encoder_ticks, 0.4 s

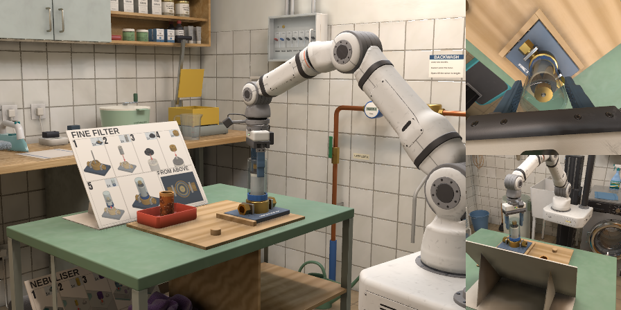R joints 0 40 73 -1 67 -61, 700 0 145, -1 -1 -100, 88 -48 0, 68. Torso joints 445. Camera -574 1091 441, 78 -61 -15, -62 -79 0
2046,2502,2880,2042,2815,1352,68,445

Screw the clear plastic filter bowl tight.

2046,2501,2881,2044,2813,712,68,445
